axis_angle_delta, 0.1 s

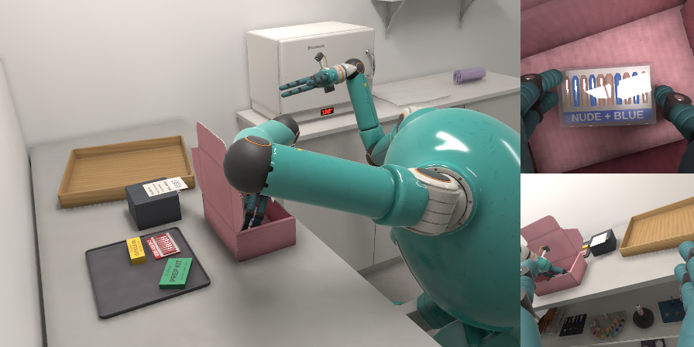R 447 -387 224, 67 74 -7, 68 -65 -35, 126, tips 0 -75 146, 12 74 147, -12 74 147. L 486 103 28, 38 21 -90, 34 -94 -7, 89, tips 0 54 145, 12 -49 147, -12 -55 146. Base. Camera 177 1036 598, 25 -87 -42, -97 -25 -5

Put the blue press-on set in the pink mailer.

right position: 0.0 0.0 0.0
left position: 0.0 0.0 0.1; gripper: 8.7; thumb: 0.0 -0.1 0.0; index: 0.0 0.1 0.0; middle: 0.0 0.0 0.1
